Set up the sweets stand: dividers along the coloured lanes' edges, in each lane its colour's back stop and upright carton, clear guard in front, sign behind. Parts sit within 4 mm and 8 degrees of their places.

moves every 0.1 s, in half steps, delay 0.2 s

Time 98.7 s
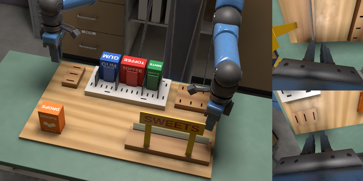C544 R440733530500600500479500402021e479690598 L577742459495600502534500594020e592688536

L507512492498492501500
L502508499498498501500
hold
L498500501500500500500
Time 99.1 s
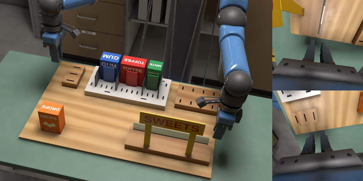C544 R440733530500600500479500402021e479690598 L580745456493600501522500598020e593686534

L500498500
L500500500
L496514502
L493530503
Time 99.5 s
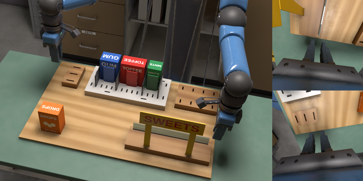C544 R440733530500600500479500402021e479690598 L580746456493600501522500598020e593686534

L489538505
L488540503
L490532502
L494520501
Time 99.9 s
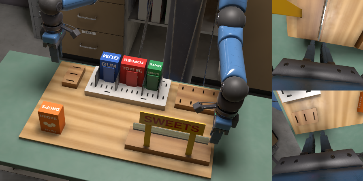C544 R440733530500600500479500402021e479690598 L578754456493600501522500598020e592686534

L498508501
hold
L500500500500500500480
hold
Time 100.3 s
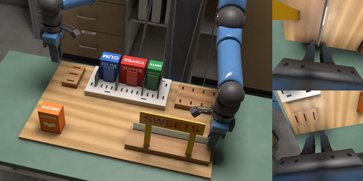C544 R440733530500600500479500402021e479690598 L577756456493600501522500598020e591686534

hold
hold
hold
hold
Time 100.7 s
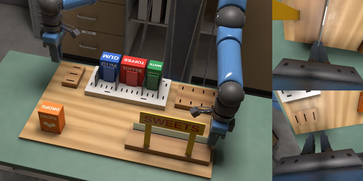C544 R440733530500600500479500402021e479690598 L577756456493600502522500598003e591686534

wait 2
L500482500
L500462500
L499440503
L499424507
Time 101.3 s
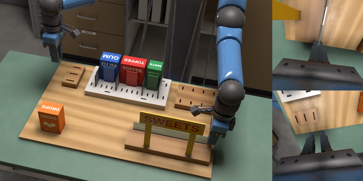C544 R440733530500600500479500402021e479690598 L577753456494600502522500598003e591686534

L492424526
L484430547
L475446575
L469458596501500502500
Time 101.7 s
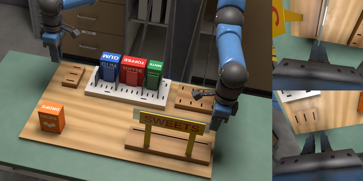C544 R440733530500600500479500402021e479690598 L575737462494600501522501598003e591690539

L468468603491500504500
L468472603483500506500
L469476605482500508500
L469476605484500509500
